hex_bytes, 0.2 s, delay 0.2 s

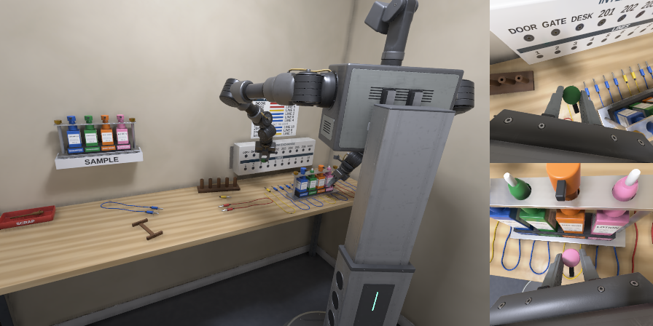R 523 580 1383, -35 86 36, 71 0 70, 30. L 136 471 1445, 2 87 50, 100 0 -5, 30. Base. Camera 1477, 2 33 94, 100 -5 0

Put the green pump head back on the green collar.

8A88A275B7D6809838FF67B9A5D7BF800800800FFF800800800
